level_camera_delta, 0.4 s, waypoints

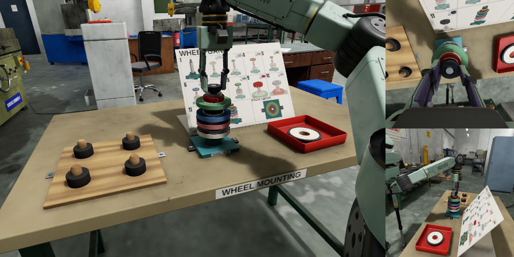R 53 171 655, 0 100 0, 99 0 15, 40. Base. Camera 359, -1 42 91, 100 3 0

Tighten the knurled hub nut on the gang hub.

R501499501500602500491 B500500500
